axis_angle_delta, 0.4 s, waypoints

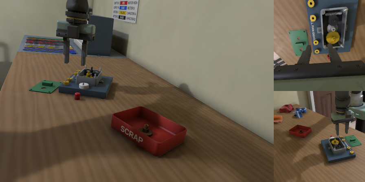R 560 330 98, 1 0 -100, 91 -41 0, 44. Camera 449 -385 256, 42 85 -32, 91 -40 14

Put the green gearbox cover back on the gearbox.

position: -7.8 1.7 -4.9; rotation: -0.60 0.78 -0.15 0.2
